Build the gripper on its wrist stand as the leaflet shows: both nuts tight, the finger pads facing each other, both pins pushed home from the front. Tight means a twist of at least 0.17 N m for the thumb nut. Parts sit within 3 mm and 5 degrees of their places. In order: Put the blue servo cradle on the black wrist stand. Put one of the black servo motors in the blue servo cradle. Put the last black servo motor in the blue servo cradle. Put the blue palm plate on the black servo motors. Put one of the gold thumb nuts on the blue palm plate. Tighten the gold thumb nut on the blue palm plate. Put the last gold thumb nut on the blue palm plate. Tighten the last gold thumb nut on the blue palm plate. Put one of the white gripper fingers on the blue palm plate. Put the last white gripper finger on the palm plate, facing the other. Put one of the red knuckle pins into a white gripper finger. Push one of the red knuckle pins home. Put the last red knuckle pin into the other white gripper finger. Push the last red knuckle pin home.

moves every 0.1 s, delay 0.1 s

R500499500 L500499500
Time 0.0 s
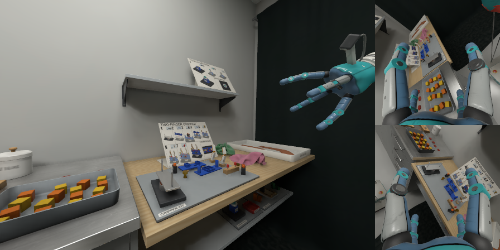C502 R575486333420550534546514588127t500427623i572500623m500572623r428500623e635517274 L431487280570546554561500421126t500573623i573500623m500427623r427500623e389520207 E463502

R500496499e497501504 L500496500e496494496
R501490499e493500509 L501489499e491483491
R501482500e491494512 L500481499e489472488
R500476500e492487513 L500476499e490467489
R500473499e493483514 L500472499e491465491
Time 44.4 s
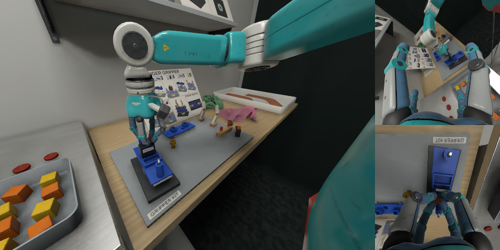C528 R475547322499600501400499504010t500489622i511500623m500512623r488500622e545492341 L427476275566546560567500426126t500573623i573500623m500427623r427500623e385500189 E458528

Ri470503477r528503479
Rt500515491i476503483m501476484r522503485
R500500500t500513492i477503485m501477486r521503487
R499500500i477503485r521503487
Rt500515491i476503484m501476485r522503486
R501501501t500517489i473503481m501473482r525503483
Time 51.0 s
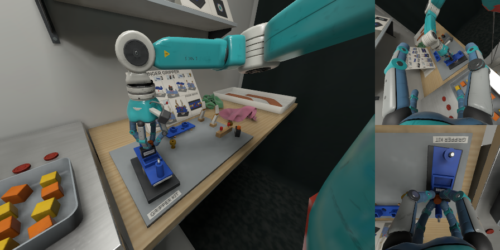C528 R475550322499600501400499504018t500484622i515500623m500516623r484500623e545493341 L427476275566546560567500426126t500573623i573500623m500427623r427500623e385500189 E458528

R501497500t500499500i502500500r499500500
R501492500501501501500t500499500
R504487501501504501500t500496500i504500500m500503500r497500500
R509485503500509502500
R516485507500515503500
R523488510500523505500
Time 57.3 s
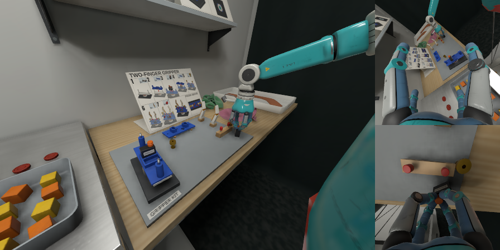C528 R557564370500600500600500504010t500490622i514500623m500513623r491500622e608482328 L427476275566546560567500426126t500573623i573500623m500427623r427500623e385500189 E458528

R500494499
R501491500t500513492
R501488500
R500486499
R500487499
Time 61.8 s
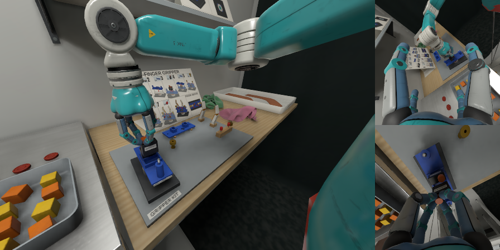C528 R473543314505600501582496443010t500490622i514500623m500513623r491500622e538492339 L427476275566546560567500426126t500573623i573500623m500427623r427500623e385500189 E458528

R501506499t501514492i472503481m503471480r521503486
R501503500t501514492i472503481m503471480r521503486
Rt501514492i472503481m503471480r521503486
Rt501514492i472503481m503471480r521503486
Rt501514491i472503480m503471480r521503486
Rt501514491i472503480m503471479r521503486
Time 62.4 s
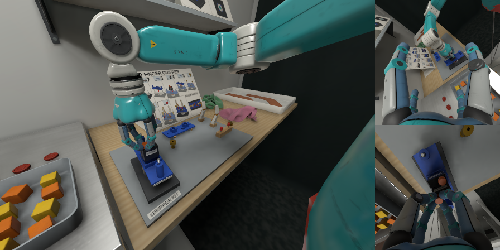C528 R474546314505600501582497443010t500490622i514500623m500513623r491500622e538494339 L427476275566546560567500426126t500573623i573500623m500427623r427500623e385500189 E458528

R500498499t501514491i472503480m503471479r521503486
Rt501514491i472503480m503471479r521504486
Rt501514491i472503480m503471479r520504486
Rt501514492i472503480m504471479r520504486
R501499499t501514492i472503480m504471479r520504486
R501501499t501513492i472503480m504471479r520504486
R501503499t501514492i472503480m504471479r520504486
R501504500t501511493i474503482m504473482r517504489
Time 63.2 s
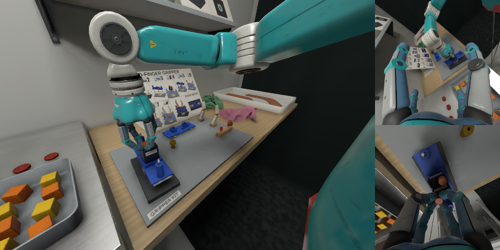C528 R473546314504600501582497443010t500490622i513500623m500513623r490500622e538494339 L427476275566546560567500426126t500573623i573500623m500427623r427500623e385500189 E458528

R501504500t501511493i474504482m504473482r517504489
R501504499t501511493i474504482m504473482r517504489
R501504499t501512494i474504483m504473482r517504489
R501503499t501512494i474504483m504473482r517504489
R500502499t501512494i474504483m504473482r517504489
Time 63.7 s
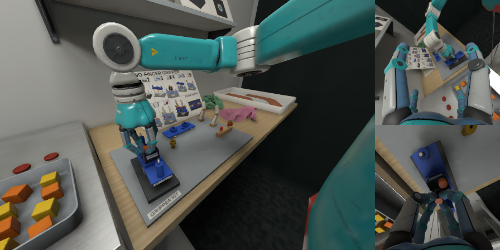C528 R474549314504600501582497443010t500490622i513500623m500513623r490500622e539495339 L427476275566546560567500426126t500573623i573500623m500427623r427500623e385500189 E458528

R500502500t501512493i474504482m504473482r517504489
Rt501512493i474504482m504473482r517504489
R501499499t501512493i474504482m504473482r517504489
Rt501512493i474504482m504473481r517504489
Rt501512493i474504482m504473481r517504489
Rt501509495i480502488m502479487r513502492
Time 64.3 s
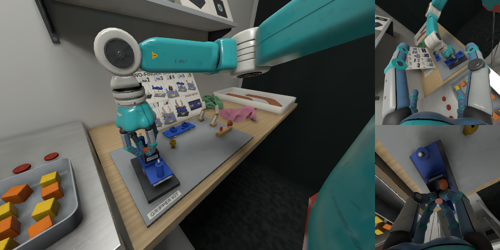C528 R474550314504600501582497443010t500490623i513500623m500513623r490500622e539496338 L427476275566546560567500426126t500573623i573500623m500427623r427500623e385500189 E458528

Rt500503499i493501497m501492497r505501498
Rt500499500i501500500m500501500r499500500
Rt500498500i502500500m500502500r498500500
Rt500497500i503500500m500503500r497500500
Rt500496500i503500500m500504500r496500500
Ri503500500m500503500
Ri503500500
Ri503500500
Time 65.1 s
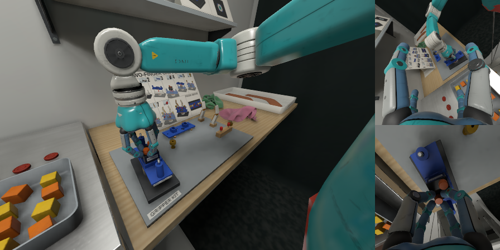C528 R474550314505600501582497443020t500485623i518500623m500518624r485500623e539496338 L427476275566546560567500426126t500573623i573500623m500427623r427500623e385500189 E458528

Rt500498500i501500500
R500498500
R501493500
R501488501501500500500t500494501i503500500m500503500r496500500
R502484504502500501500t500487500i511500500m500512499r487500500
R504482507502501502500t500479500i520500500m500519499r478500500
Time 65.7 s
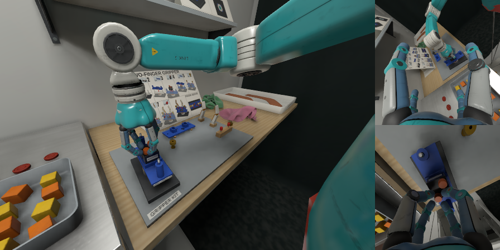C528 R474548314505600501582497443023t500483623i520500623m500519624r484500623e539495339 L427476275566546560567500426126t500573623i573500623m500427623r427500623e385500189 E458528

R506484513502502503500t500475500i526500500m500526499r472500500
R508488518503502503500t500473500i529500500m500528500r470500500
R509493521505502504500t500475500i526500500m500527500r473500500
R510497523505503504500i517500499
R511499525505503504500
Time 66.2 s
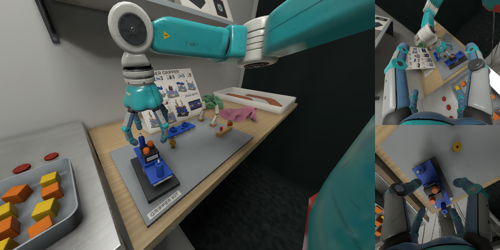C528 R477542322499600507581505441089t500448623i552500624m500550624r450500624e545490342 L427476275566546560567500426126t500573623i573500623m500427623r427500623e385500189 E458528

R511499525505503505500
R510499524505504505500
R510498525506504505500r499500500
R510499524506503505500
R510499524505503505500
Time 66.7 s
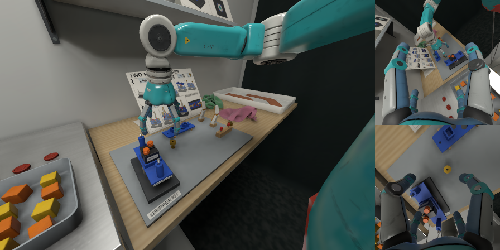C528 R482541337491598517575518437108t500440623i560500623m500560623r440500623e557488343 L427476275566546560567500426126t500573623i573500623m500427623r427500623e385500189 E458528

R510499525505503504500
R511499525505503504500
R510498524505503505500
R510499524505504505500
R510500524505504505500
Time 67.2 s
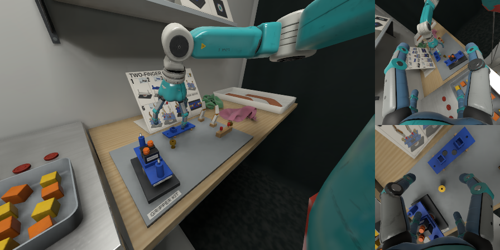C528 R487541351484595527570530435108t500440623i560500623m500560623r440500623e567486343 L427476275566546560567500426126t500573623i573500623m500427623r427500623e385500189 E458528

R510501525505503504500
R511504526505502504500
R511508526504502503500
R510511524502501502500
R508513521501501501500
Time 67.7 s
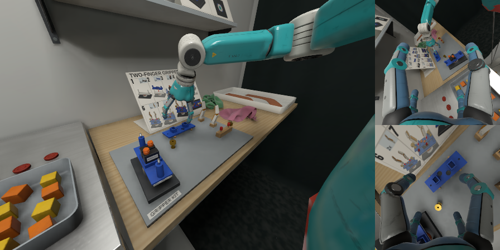C528 R493544366479591536564541435108t500440623i560500623m500560623r440500623e575486342 L427476275566546560567500426126t500573623i573500623m500427623r427500623e385500189 E458528

R506511515
R504507509
R503503504
hold
hold
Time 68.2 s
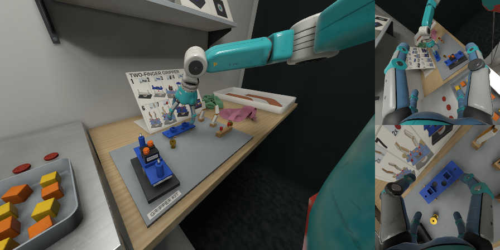C528 R495549373478590537563542435108t500440623i560500623m500560623r440500623e577488341 L427476275566546560567500426126t500573623i573500623m500427623r427500623e385500189 E458528

hold
hold
R499502501497500499500
R498506504494500497500
R495511507490499494500
R494516509486499492500
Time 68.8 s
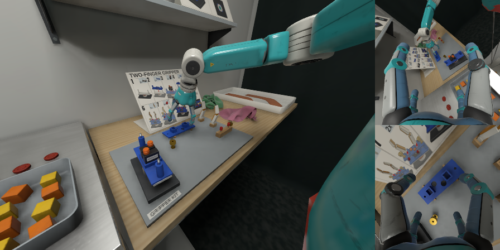C528 R495552375481593531564536432108t500440623i560500623m500560623r440500623e575489342 L427476275566546560567500426126t500573623i573500623m500427623r427500623e385500189 E458528

R493520511483500491500
R492523512482500490500
R493522509486500492500
R496520506490500494500
R499516503494500497500
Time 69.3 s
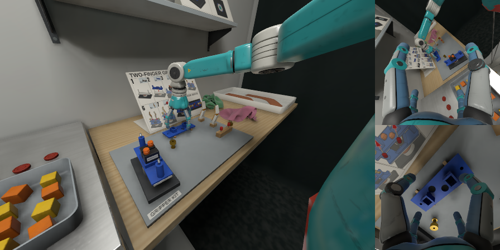C528 R491564380497600503568504426108t500440623i560500623m500560623r440500623e555494342 L427476275566546560567500426126t500573623i573500623m500427623r427500623e385500189 E458528

R500511501
R501507500500500500500
R501504499t500505500i495500500m500496500r504500500
Rt500513500i487500500m500489500r511500500
Rt500512500m500489500r511500500
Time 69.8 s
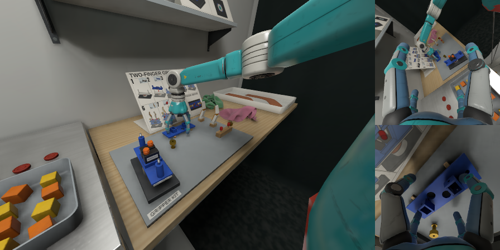C528 R491569381499600499568500427104t500442623i558500623m500559623r441500623e548497340 L427476275566546560567500426126t500573623i573500623m500427623r427500623e385500189 E458528

Ri501500500m500489500r511500500
Rt500504500i505500500m500489500r499500500
Rt500503500m500490500
Rt500504500m500495500
Rt500506500m500496500
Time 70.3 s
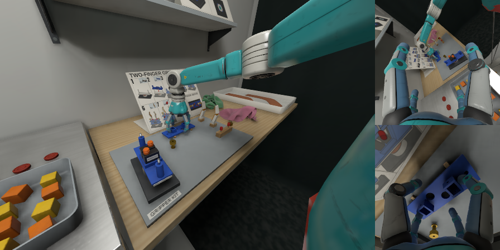C528 R491569381499600500568500426076t500454623i557500623m500543623r447500623e548497340 L427476275566546560567500426126t500573623i573500623m500427623r427500623e385500189 E458528

Rt500497500i496500500m500497499r503500500
Rt500506499i481500500m500483497r519500499
Rt500504500i492500500m500499500r507500500
Rt500504500i501500500r499500500
Rt500504499i490500500m500495499r510500499
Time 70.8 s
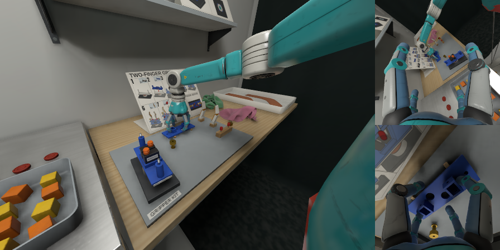C528 R491569381499600500568500426061t500460623i554500623m500534622r449500623e548497340 L427476275566546560567500426126t500573623i573500623m500427623r427500623e385500189 E458528

Rt500512497i475500498m500479494r524500497
Rt500521494i462500493m500467487r537500492
Ri461500492m500473488r538500491
R500498500t500490503i486500500m500520505r511500500
R500496500i484500500r512500500
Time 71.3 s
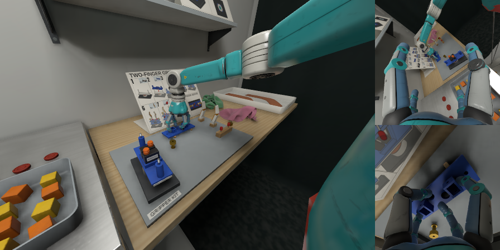C528 R491569381500600500568500426016t500479618i553500623m500508612r451500623e548497340 L427476275566546560567500426126t500573623i573500623m500427623r427500623e385500189 E458528

R500493499i481500499r514500499
R501490499i478500499r517500499
R501487499t500498500i476500498r520500499
R501486500i474500498r522500498
R501487500i473500497r525500498
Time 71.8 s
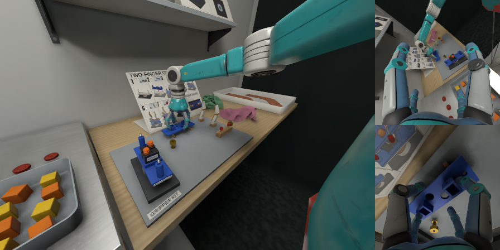C528 R491565381499600500568500426066t500460623i551500623m500539623r448500623e549495341 L427476275566546560567500426126t500573623i573500623m500427623r427500623e385500189 E458528

R501490499i471500496r527500497
R501492499i469500495r529500496
Ri467500494r531500495
Ri466500493r533500494
Ri464500492r535500493
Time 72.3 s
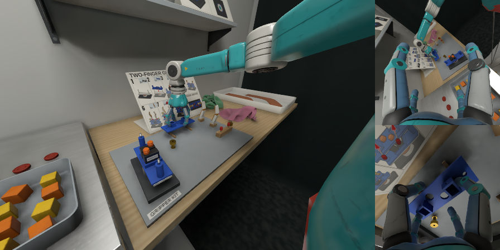C528 R491562381499600500568500426066t500460623i550500623m500540623r448500623e550493342 L427476275566546560567500426126t500573623i573500623m500427623r427500623e385500189 E458528

Ri462500491r537500492
Ri461500490r539500491
Ri459500489r541500490
Ri458500488r543500489
Ri456500487r544500488
Ri455500487r546500487
Ri454500486r547500486
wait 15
R500497499
R500492499
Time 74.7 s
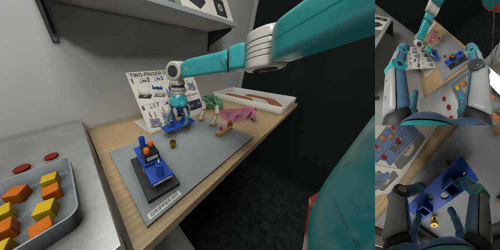C528 R491562381499600500568500426066t500460623i550500623m500540623r449500623e550493342 L427476275566546560567500426126t500573623i573500623m500427623r427500623e385500189 E458528

R501484500
R501473500
R501465498500499500500
R499462491500495500500
R497463484500490500500
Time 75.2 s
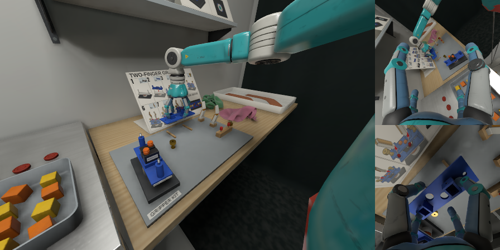C528 R491550380499600500569500427066t500460623i550500623m500540623r449500623e552488343 L427476275566546560567500426126t500573623i573500623m500427623r427500623e385500189 E458528

R494472474500483500500r547500486
R491482465500476500500
R489491457500471499500
R488496452500468500500
R487498449499467500500
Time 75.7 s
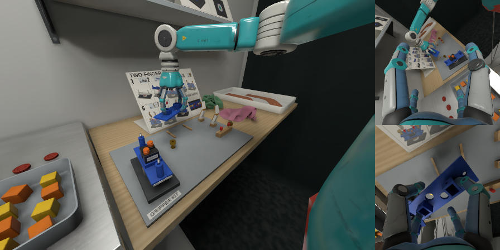C528 R486539362500600500593500462066t500460623i550500623m500540623r449500623e556483344 L427476275566546560567500426126t500573623i573500623m500427623r427500623e385500189 E458528

R488499450499467499500
R487499450500466500500
R487498451500467500500
R487499451499468500500
R488500455499470500500
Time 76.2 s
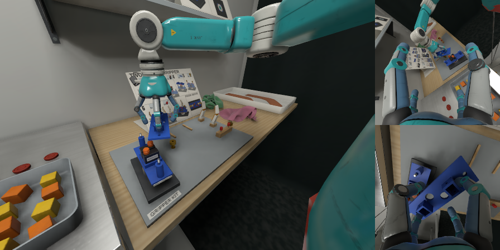C528 R479540334501600500597499526066t500460623i550500623m500540623r449500623e550484344 L427476275566546560567500426126t500573623i573500623m500427623r427500623e385500189 E458528

R491502463499476499500
R493503472500482500500
R496503483500489500500
R499503491499494500500
hold
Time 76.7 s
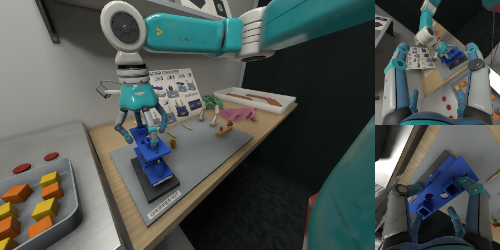C528 R474542319502600500581498558066t500460623i550500623m500540623r449500623e541486342 L427476275566546560567500426126t500573623i573500623m500427623r427500623e385500189 E458528

R500499498500500500500
R500498499
hold
hold
hold
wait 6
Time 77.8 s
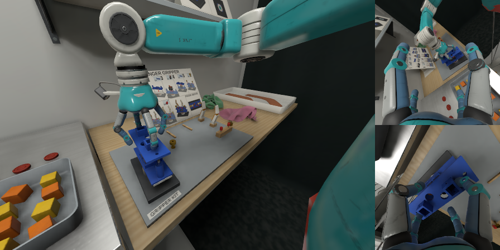C528 R474542318502600499581499559066t500460623i550500623m500540623r449500623e541487342 L427476275566546560567500426126t500573623i573500623m500427623r427500623e385500189 E458528

hold
hold
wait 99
R501499499
R501500499
R502502500
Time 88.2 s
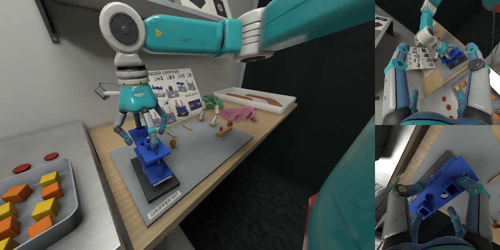C528 R474542318502600499581499559066t500460623i550500623m500540623r449500623e541487342 L427476275566546560567500426126t500573623i573500623m500427623r427500623e385500189 E458528

R502503500500501500500
R502504500
R501504500
R500504499500500501500
R500504499
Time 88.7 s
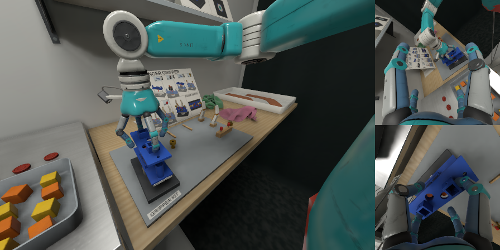C528 R475545318502600499581499558066t500460623i550500623m500540623r449500623e542488341 L427476275566546560567500426126t500573623i573500623m500427623r427500623e385500189 E458528

R501504499
R501504499
R501504499
R500502499
R500501500
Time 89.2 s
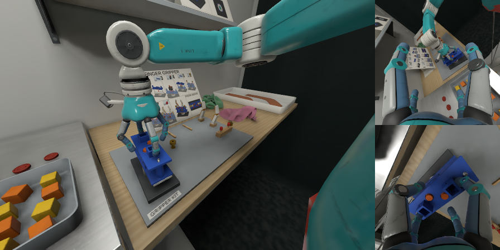C528 R475548318502600499581499558066t500460623i550500623m500540623r449500623e542490341 L427476275566546560567500426126t500573623i573500623m500427623r427500623e385500189 E458528

hold
hold
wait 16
Rt500490500i462500491m500511500r539500491
Rt500483500i468500495m500517500r534500495
Ri469500495r533500495
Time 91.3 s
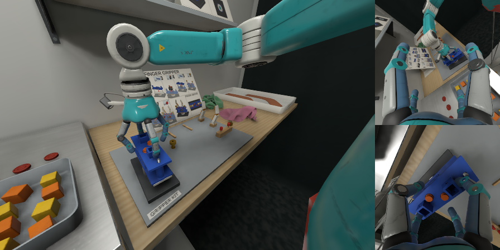C528 R475548318501600499581499558075t500456624i550500623m500544624r449500623e542490341 L427476275566546560567500426126t500573623i573500623m500427623r427500623e385500189 E458528

Ri470500496r532500496
Ri471500496r531500495
Ri472500497r530500496
Ri473500497r529500497
Ri474500498r528500497
Ri475500498r527500497
Ri476500498
Ri477500498r525500498
Ri478500499
Ri479500499r524500498
Ri481500499r523500499
Ri482500499r522500499
Ri483500499r521500499
Rr520500499
Ri485500500r519500499
Ri486500500r518500499
Ri487500500r517500499
Ri488500500r516500500
Ri489500500r515500500
Ri490500500r514500500
Ri491500500r513500500
Ri492500500r512500500
Ri493500500r511500500
R500497500r510500500
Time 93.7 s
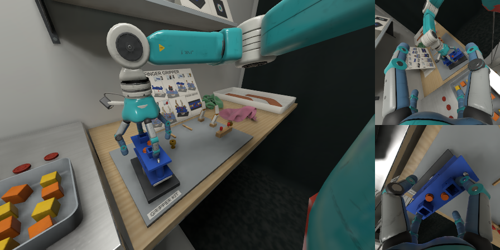C528 R475548318502600499581499558100t500443623i552500624m500556623r448500624e542490341 L427476275566546560567500426126t500573623i573500623m500427623r427500623e385500189 E458528

R501492500i494500500r509500500
R501486500500499500500i495500500r508500500
R502481502501496500500i496500500r507500500
R504479505503491500500t500509500i498500500m500494500r502500500
R507481508506486501500t500514500i500500499m500489500r499500500
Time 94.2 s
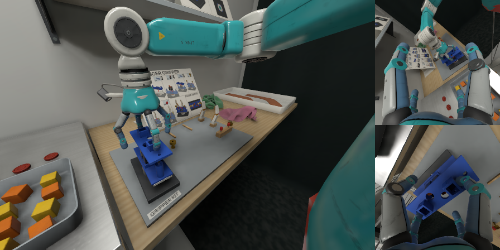C528 R475542319502600500579499562100t500443623i553500624m500556623r448500624e542487342 L427476275566546560567500426126t500573623i573500623m500427623r427500623e385500189 E458528

R510485510507481502500i501500500m500489500r498500500
R512492513508477502500t500508500m500489500
R513497515510474501500t500504500m500488500r498500499
R514499516510472501500t500503500m500488500
R514499516510472502500t500507500m500488500
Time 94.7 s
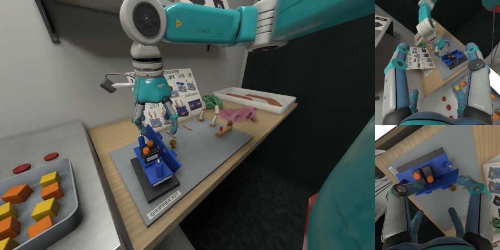C528 R481537327496599516547488588070t500458623i554500623m500541623r446500624e549481344 L427476275566546560567500426126t500573623i573500623m500427623r427500623e385500189 E458528

R515499517510472502500t500512500i501500500m500487500r499500500
R514500516510473501500t500512500m500492500
R514501516510474501500t500511500m500494500
R514504516509476501500m500496500
R513510515507481501500t500504498i493500500m500493498r508500500
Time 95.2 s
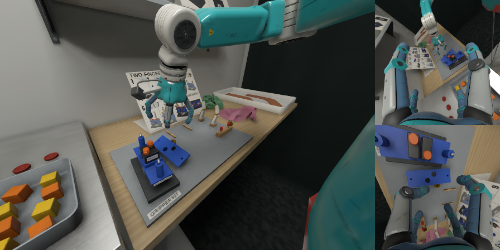C528 R488538336481594528498471596042t500472624i555500623m500528624r445500623e564476345 L427476275566546560567500426126t500573623i573500623m500427623r427500623e385500189 E458528

R511516513505486501500t500501500i499500500m500498500r502500500
R509519511503492501500i492500500r509500500
R507519509501496501500t500500501i489500500r512500500
R505515506m500501500
R503509503i489500500r512500500
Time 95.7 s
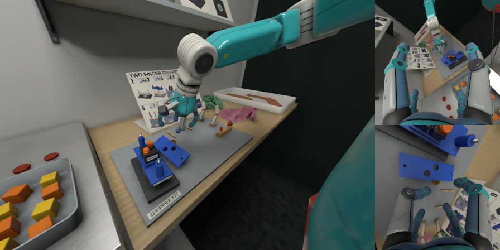C528 R493547343474592530481465592037t500474623i546500624m500525623r455500623e573478344 L427476275566546560567500426126t500573623i573500623m500427623r427500623e385500189 E458528

Ri488500500r512500500
Ri488500500r512500500
Ri487500500r512500500
Rt500506498i492500498m500491497r508500498
Rt500500499i497500500m500501500r502500500
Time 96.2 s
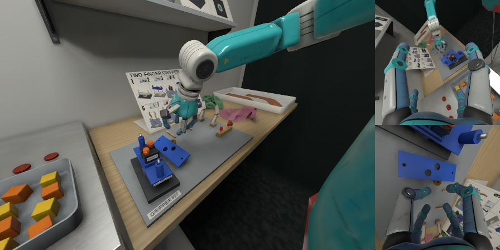C528 R493549343474592530481465592037t500475623i530500624m500525623r471500623e574479343 L427476275566546560567500426126t500573623i573500623m500427623r427500623e385500189 E458528

Rt500499500i497500500m500501500r502500500
Rr501500501
hold
R501499499499501500500t500504500i494500500m500497501r505500500
R501499500497503500500t500501500i498500499m500499500r502500499
